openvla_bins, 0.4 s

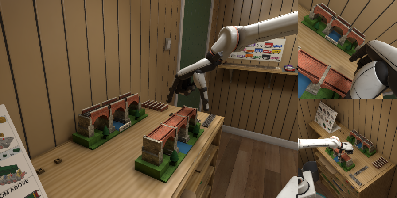R 156 16 785, -4 95 30, -84 -19 50, 99, tips 21 -15 175, 21 148 176, 9 62 108, -14 57 94, -30 55 84. Base. Camera 417, 2 -95 -32

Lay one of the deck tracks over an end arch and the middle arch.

128 127 130 128 131 129 176 128 134 129 128 122 129 128 128 128 128 128 128 128 128 128 128 128 128
